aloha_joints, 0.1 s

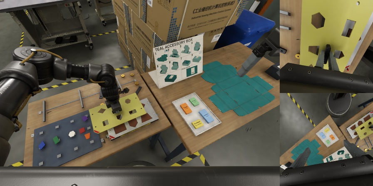R joints -14 141 27 128 -58 39 158, 384 -362 484, 0 0 -100, 0 100 0, 110. L joints 80 17 -114 95 -64 -12 -79, 473 139 75, 0 0 -100, -91 -41 0, 14. Torso joints 865. Base. Head 0 54. Camera 123 0 742, 58 0 -81, 0 -100 0
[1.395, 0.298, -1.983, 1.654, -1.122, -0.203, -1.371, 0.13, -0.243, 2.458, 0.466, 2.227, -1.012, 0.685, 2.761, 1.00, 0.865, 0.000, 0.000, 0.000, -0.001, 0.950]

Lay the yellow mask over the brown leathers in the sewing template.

[1.381, 0.169, -1.963, 1.620, -1.153, -0.205, -1.275, 0.07, -0.242, 2.457, 0.466, 2.229, -1.011, 0.684, 2.763, 1.00, 0.865, 0.000, 0.000, 0.000, -0.002, 0.949]
